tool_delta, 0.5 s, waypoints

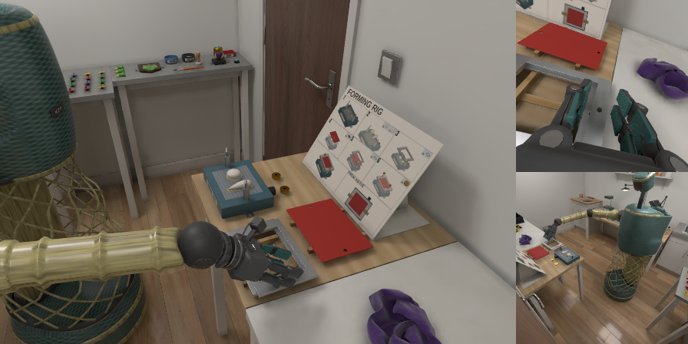R 60 638 578, 72 61 31, 39 0 -92, 45. Base. Camera 706, 0 55 83, 100 0 0

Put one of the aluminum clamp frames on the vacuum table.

R494503512 B500500500
